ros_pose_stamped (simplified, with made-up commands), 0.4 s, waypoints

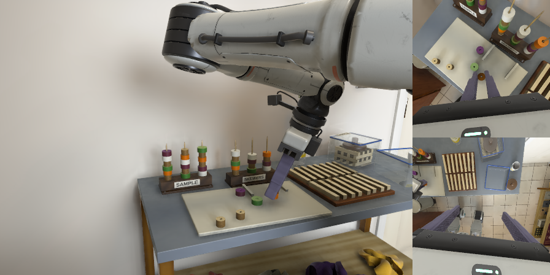R 422 -127 299, 0 0 -100, 0 -100 0, 128. L 458 237 40, 20 28 -94, 82 -57 0, 22. Base. Camera -153 477 343, 96 -13 -26, -14 -99 -1
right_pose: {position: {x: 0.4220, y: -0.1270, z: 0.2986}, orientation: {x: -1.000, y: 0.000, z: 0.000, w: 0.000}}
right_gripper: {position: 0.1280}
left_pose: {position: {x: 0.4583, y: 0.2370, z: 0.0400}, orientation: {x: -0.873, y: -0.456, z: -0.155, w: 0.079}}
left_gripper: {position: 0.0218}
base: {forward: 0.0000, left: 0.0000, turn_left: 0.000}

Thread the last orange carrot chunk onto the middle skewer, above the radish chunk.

right_pose: {position: {x: 0.4220, y: -0.1271, z: 0.2985}, orientation: {x: -1.000, y: 0.000, z: 0.000, w: 0.000}}
left_pose: {position: {x: 0.4996, y: 0.2399, z: 0.0868}, orientation: {x: -0.920, y: -0.351, z: -0.161, w: 0.061}}
left_gripper: {position: 0.0119}
